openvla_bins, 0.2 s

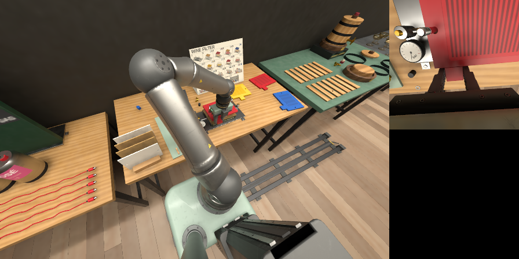R 141 -56 759, 1 57 82, 91 -34 22, 33. Base. Camera 676, 0 -56 -83

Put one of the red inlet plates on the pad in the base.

128 134 137 128 128 128 51 128 128 128
